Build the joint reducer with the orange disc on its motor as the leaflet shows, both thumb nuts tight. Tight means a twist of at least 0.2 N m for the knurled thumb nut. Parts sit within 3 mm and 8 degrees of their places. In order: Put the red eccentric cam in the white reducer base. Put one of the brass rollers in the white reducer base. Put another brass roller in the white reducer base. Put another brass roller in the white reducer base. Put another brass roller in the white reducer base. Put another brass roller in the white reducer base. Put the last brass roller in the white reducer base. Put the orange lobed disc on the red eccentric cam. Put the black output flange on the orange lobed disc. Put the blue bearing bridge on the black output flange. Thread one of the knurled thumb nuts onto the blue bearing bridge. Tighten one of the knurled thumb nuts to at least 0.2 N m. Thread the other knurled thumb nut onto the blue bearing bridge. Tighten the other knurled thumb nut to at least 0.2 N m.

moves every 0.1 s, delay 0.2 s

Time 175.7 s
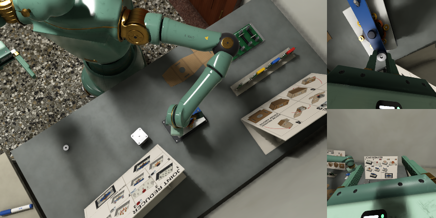C577 R398680305567514427430479431110e298709349 L514788298500600500488500401025e553718357

L500499501500552500500
L500499501499552500500
L500499501499552500500
L500499501500552500500
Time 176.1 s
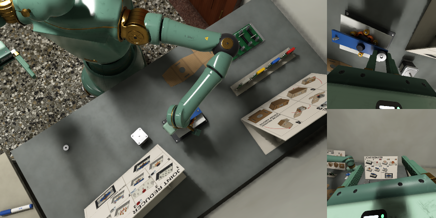C577 R398680305567514427430479431110e298709349 L514788298500600501421501438025e553718356

L500499501500552500500
L500499501500553501500
L500499501500553501500
L501500501499552501500
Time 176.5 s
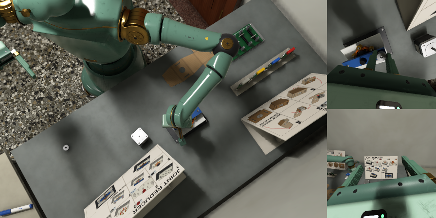C577 R398680305567514427430479431110e298709349 L514788298501600501401501511025e553718356

L501500501499552501500
L501500501500552500500
L500500501500552500500
L500500501500552500500
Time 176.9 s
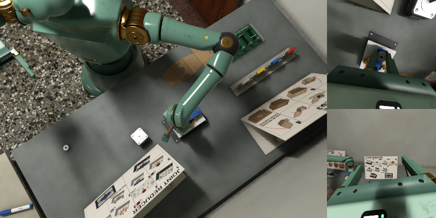C577 R398680305567514427430479432110e298709349 L514788298500600500437500578025e553716357

L500500501500552500500
L501500501499552500500
L501500501499552500500e500498502
L500500501500553500500
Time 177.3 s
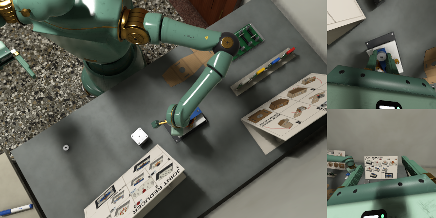C577 R398680305567514427430479431110e299709349 L514788298500600500510500600025e553716356

L500500501500553500500
L500500502500551500500
L500499500500482500500
hold
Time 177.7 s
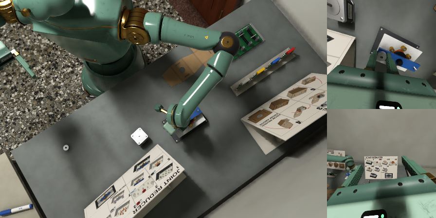C577 R398680305567514427430479431110e298709349 L514788298500600499577501564026e553715357

hold
hold
hold
L501499500500507500500
